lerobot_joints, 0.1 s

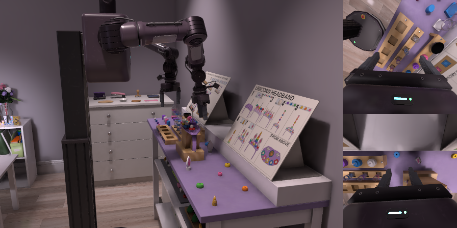R joints 96 -1 -118 80 -61 3 -14, 498 44 161, 14 1 -99, 9 -100 1, 46. L joints 106 69 -124 119 -70 -5 78, 383 305 183, 0 0 -100, 87 50 0, 110. Torso joints 844. Base. Camera 57 -1337 514, 19 95 -23, 98 -20 -1
{"right_j1.pos": 96.1, "right_j2.pos": -0.5, "right_j3.pos": -118.3, "right_j4.pos": 79.9, "right_j5.pos": -61.3, "right_j6.pos": 2.7, "right_j7.pos": -13.6, "right_grip.pos": 42, "left_j1.pos": 105.7, "left_j2.pos": 68.7, "left_j3.pos": -124.4, "left_j4.pos": 119.0, "left_j5.pos": -69.7, "left_j6.pos": -4.5, "left_j7.pos": 77.9, "left_grip.pos": 100, "t1.pos": 843.7, "forward.pos": 0.0, "left.pos": 0.0, "turn_left.pos": 0.0}

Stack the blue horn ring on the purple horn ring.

{"right_j1.pos": 89.5, "right_j2.pos": -5.0, "right_j3.pos": -121.6, "right_j4.pos": 70.2, "right_j5.pos": -57.0, "right_j6.pos": 0.2, "right_j7.pos": -15.5, "right_grip.pos": 42, "left_j1.pos": 105.7, "left_j2.pos": 68.6, "left_j3.pos": -124.4, "left_j4.pos": 119.0, "left_j5.pos": -69.7, "left_j6.pos": -4.5, "left_j7.pos": 78.0, "left_grip.pos": 100, "t1.pos": 843.7, "forward.pos": 0.0, "left.pos": 0.1, "turn_left.pos": 0.0}
